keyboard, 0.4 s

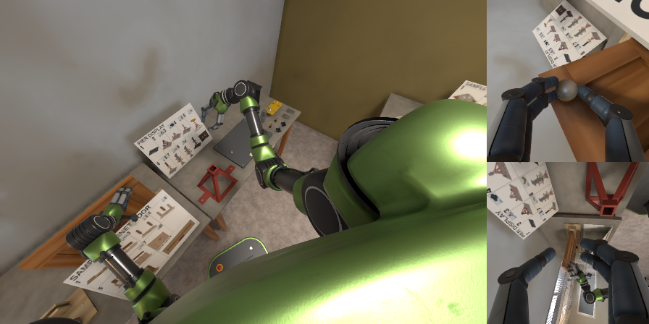R -169 588 571, -55 77 -31, 73 27 -63, 36, tips 0 -27 146, 12 26 146, -12 26 147. L -491 676 250, -10 42 90, -32 85 -42, 25, tips 0 22 146, 12 -22 147, -12 -18 147. Base. Camera 960, 0 86 52, 100 0 0

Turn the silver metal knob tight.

R> x1 L> k5 j3 x17 thumb 0 -7 -2 index 0 6 -1 middle 0 2 -1
